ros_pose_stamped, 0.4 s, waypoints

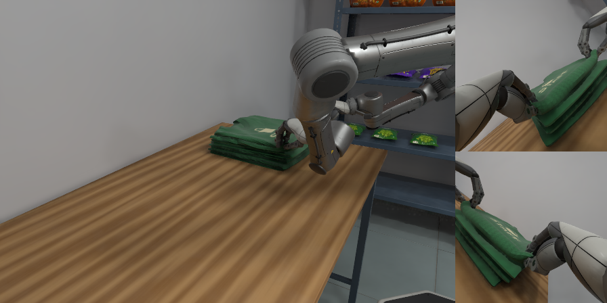R 607 -173 89, 58 28 -76, 69 33 64, 4, tips 17 40 134, 26 59 136, 6 61 136, -11 53 131. L 607 91 90, 57 -29 -76, -68 34 -65, 1, tips 17 -43 133, 25 -60 136, 7 -61 136, -11 -54 132. Base. Camera 215 1099 475, 48 -80 -36, -86 -52 0
right_pose: {position: {x: 0.6074, y: -0.1731, z: 0.0886}, orientation: {x: 0.502, y: 0.794, z: 0.290, w: 0.184}}
right_gripper: {position: 0.0035}
right_thumb: {thumb_x: 0.0169, thumb_y: 0.0404, thumb_z: 0.1341}
right_index: {index_x: 0.0256, index_y: 0.0595, index_z: 0.1358}
right_middle: {middle_x: 0.0061, middle_y: 0.0608, middle_z: 0.1363}
right_ring: {ring_x: -0.0112, ring_y: 0.0527, ring_z: 0.1313}
left_pose: {position: {x: 0.6072, y: 0.0910, z: 0.0898}, orientation: {x: -0.494, y: 0.799, z: -0.294, w: 0.178}}
left_gripper: {position: 0.0007}
left_thumb: {thumb_x: 0.0174, thumb_y: -0.0433, thumb_z: 0.1332}
left_index: {index_x: 0.0251, index_y: -0.0597, index_z: 0.1355}
left_middle: {middle_x: 0.0070, middle_y: -0.0606, middle_z: 0.1356}
left_ring: {ring_x: -0.0109, ring_y: -0.0542, ring_z: 0.1316}
base: {forward: 0.0000, left: 0.0000, turn_left: 0.000}

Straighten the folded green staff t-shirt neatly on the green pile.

right_pose: {position: {x: 0.5974, y: -0.1721, z: 0.0886}, orientation: {x: 0.502, y: 0.794, z: 0.289, w: 0.184}}
right_gripper: {position: 0.0000}
right_thumb: {thumb_x: 0.0189, thumb_y: 0.0588, thumb_z: 0.1271}
right_index: {index_x: 0.0231, index_y: 0.0483, index_z: 0.1306}
right_middle: {middle_x: 0.0062, middle_y: 0.0529, middle_z: 0.1324}
right_ring: {ring_x: -0.0112, ring_y: 0.0535, ring_z: 0.1313}
left_pose: {position: {x: 0.5973, y: 0.0920, z: 0.0898}, orientation: {x: -0.494, y: 0.799, z: -0.293, w: 0.178}}
left_gripper: {position: 0.0000}
left_thumb: {thumb_x: 0.0184, thumb_y: -0.0582, thumb_z: 0.1273}
left_index: {index_x: 0.0231, index_y: -0.0489, index_z: 0.1314}
left_middle: {middle_x: 0.0064, middle_y: -0.0534, middle_z: 0.1324}
left_ring: {ring_x: -0.0110, ring_y: -0.0557, ring_z: 0.1316}
base: {forward: 0.0001, left: 0.0000, turn_left: 0.000}
